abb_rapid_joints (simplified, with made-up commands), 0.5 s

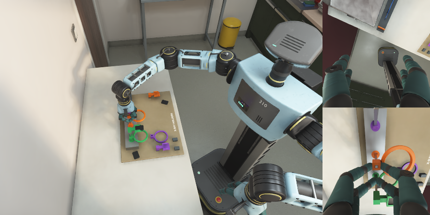R joints 78 53 -80 71 -96 90 40, 547 -372 142, -3 1 -100, -92 38 3, 11, tips 19 -13 130, 19 14 130, -19 5 127, -19 -5 127. L joints 134 56 -114 102 -64 98 -47, 441 266 356, 0 0 -100, 0 -100 0, 112, tips 19 66 131, 19 -66 131, -19 -66 131, -19 66 131. Torso joints 779. Base. Camera 741 283 1066, -32 -53 -78, -86 52 0
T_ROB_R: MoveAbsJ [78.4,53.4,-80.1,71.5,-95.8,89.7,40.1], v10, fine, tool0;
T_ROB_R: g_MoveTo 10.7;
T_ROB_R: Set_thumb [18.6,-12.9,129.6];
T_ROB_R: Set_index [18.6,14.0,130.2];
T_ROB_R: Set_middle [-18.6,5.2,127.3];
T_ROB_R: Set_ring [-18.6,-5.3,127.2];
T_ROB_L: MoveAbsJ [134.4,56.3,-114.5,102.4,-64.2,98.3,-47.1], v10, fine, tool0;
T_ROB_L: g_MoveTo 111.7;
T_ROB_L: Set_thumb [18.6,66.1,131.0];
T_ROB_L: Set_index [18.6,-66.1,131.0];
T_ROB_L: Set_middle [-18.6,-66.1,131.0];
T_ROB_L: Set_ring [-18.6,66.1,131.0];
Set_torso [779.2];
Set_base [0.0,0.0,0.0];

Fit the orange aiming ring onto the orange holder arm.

T_ROB_R: MoveAbsJ [72.5,51.2,-81.5,67.6,-97.3,82.5,38.7], v150, fine, tool0;
T_ROB_R: g_MoveTo 0.0;
T_ROB_R: Set_thumb [18.6,3.1,122.6];
T_ROB_R: Set_index [18.6,-12.0,117.1];
T_ROB_R: Set_middle [-18.6,-10.9,118.2];
T_ROB_R: Set_ring [-18.6,10.7,118.2];
T_ROB_L: MoveAbsJ [134.4,56.1,-114.4,102.2,-64.2,98.3,-47.2], v10, fine, tool0;
Set_base [0.1,0.1,0.0];
